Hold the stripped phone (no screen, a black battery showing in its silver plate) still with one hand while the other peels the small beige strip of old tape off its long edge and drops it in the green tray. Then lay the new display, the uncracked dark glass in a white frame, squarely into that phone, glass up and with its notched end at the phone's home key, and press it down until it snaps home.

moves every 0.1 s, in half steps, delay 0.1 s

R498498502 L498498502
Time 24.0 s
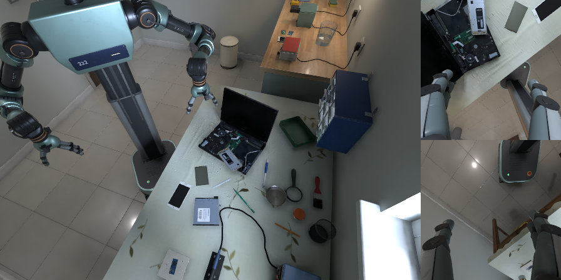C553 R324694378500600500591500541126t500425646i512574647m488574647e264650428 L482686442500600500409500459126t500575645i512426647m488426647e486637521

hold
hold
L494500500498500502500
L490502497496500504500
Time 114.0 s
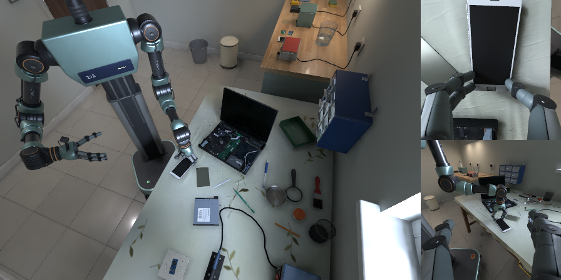C553 R370682384586528543546495412126t500425646i512574647m488574647e276675424 L456758409500600499421501562052t500534645i512465647m488465647e424689482

hold
hold
L500502502t500492499i500507499m500507499
Lt500498499i500503499m500502499
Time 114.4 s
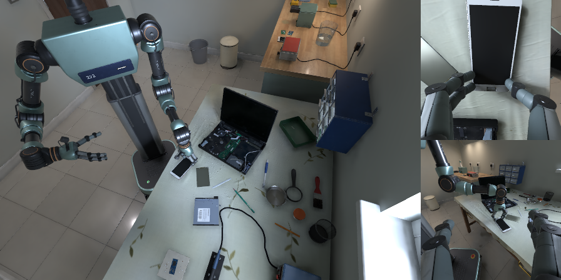C553 R371682384586528543546495412126t500425646i512574647m488574647e276675424 L456759409500600499421501562052t500534645i512465647m488465647e424689482

Lt500504500i500498500m500497500
Lt500506500i500496500m500495500
Lt500507500i500495500
Lt500507500i500495500
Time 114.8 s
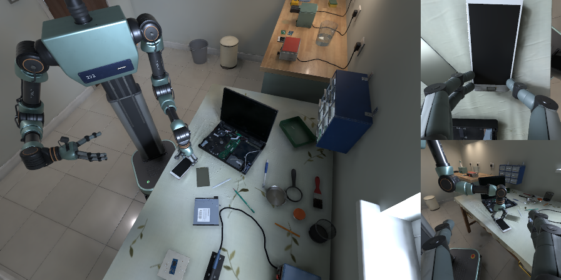C553 R370682384586528543546495412126t500425646i512574647m488574647e276675424 L456759409500600499421501562057t500537645i512463646m488462647e424689482

Lm500499500
L502498502i500497501
Lt500500501i500500501
Lt500498500i500501500
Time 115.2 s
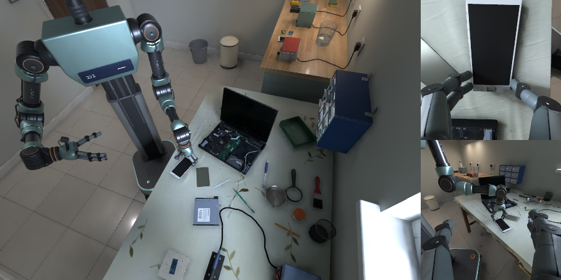C553 R371682384586528543546495412126t500425646i512574647m488574647e276675424 L456759409500600499421501562066t500543645i512459647m488461647e424689482

Lt500494500i500505500m500504500
Lt500494499m500505499
L500496502t500494499i500505499m500505499
L500492502t500495500
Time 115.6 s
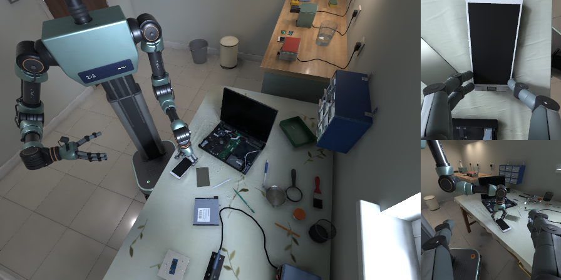C553 R371682384586528543546495412126t500425646i512574647m488574647e276675424 L456759409500600499421501562058t500538645i512462647m488464646e425689482

L500488502t500496500i500504499
L500486502t500505501i500496501m500495501
L500490502i500496501
hold
